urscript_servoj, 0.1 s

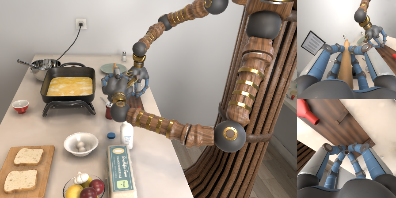R joints 69 65 -117 124 54 -83 152, 483 -253 56, 1 1 -100, 0 -100 -1, 18, tips 0 -19 179, 20 0 179, 0 19 179, -18 0 178. L joints 63 45 -93 96 140 -57 -1, 628 19 298, 0 -100 8, -100 0 0, 21, tips 0 21 178, 21 0 179, 0 -20 179, -20 0 178. Torso joints 545. Base. Camera 704 1191 844, -18 -85 -49, -98 16 8
servoj([1.2083, 1.1390, -2.0359, 2.1566, 0.9492, -1.4496, 2.6590]) # right
rq_move(232) # right
set_thumb([0.000, -0.019, 0.179]) # right
set_index([0.020, 0.000, 0.179]) # right
set_middle([0.000, 0.019, 0.179]) # right
set_ring([-0.018, 0.000, 0.178]) # right
servoj([1.0968, 0.7865, -1.6260, 1.6668, 2.4360, -0.9863, -0.0230]) # left
rq_move(227) # left
set_thumb([0.000, 0.021, 0.178]) # left
set_index([0.021, 0.000, 0.179]) # left
set_middle([0.000, -0.020, 0.179]) # left
set_ring([-0.020, 0.000, 0.178]) # left
set_torso([0.545])
set_base([0.000, 0.000, 0.0000])

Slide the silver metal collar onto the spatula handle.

servoj([1.2721, 1.1689, -1.9888, 2.2095, 0.9999, -1.3918, 2.6153]) # right
rq_move(251) # right
set_thumb([0.000, -0.010, 0.175]) # right
set_index([0.008, 0.000, 0.173]) # right
set_middle([0.001, 0.006, 0.173]) # right
set_ring([-0.009, 0.000, 0.174]) # right
servoj([1.0975, 0.7867, -1.6268, 1.6688, 2.4353, -0.9850, -0.0222]) # left
rq_move(246) # left
set_thumb([0.000, 0.010, 0.172]) # left
set_index([0.002, 0.000, 0.170]) # left
set_middle([0.002, -0.003, 0.169]) # left
set_ring([-0.003, -0.002, 0.169]) # left
set_base([0.000, 0.000, 0.0002])
